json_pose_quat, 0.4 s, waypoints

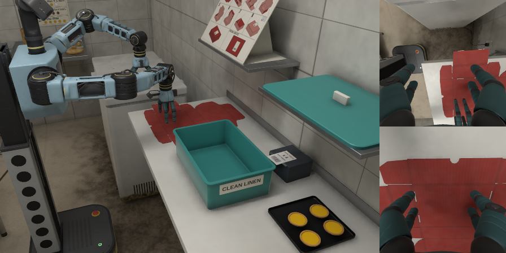R 559 -61 912, 0 0 -100, 0 100 0, 101, tips 19 -59 131, 19 59 131, -19 59 131, -19 -59 131. L 499 187 1006, -1 0 -100, 100 -8 -1, 102, tips 19 59 131, 19 -59 131, -19 -59 131, -19 59 131. Base. Camera 209 -1389 1602, 29 83 -48, 94 -34 -1
{"right": {"position": [0.559, -0.061, 0.912], "rotation": [0.002, 0.000, -1.000, 0.002], "gripper": 0.101, "thumb": [0.019, -0.059, 0.131], "index": [0.019, 0.059, 0.131], "middle": [-0.019, 0.059, 0.131], "ring": [-0.019, -0.059, 0.131]}, "left": {"position": [0.499, 0.187, 1.006], "rotation": [0.003, -0.736, -0.677, 0.002], "gripper": 0.102, "thumb": [0.019, 0.059, 0.131], "index": [0.019, -0.059, 0.131], "middle": [-0.019, -0.059, 0.131], "ring": [-0.019, 0.059, 0.131]}, "base": [0.000, 0.000, 0.000]}

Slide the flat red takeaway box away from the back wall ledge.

{"right": {"position": [0.559, -0.060, 0.906], "rotation": [0.000, 0.000, -1.000, 0.000], "gripper": 0.102}, "left": {"position": [0.559, 0.134, 0.962], "rotation": [-0.003, -0.438, -0.899, 0.000]}}
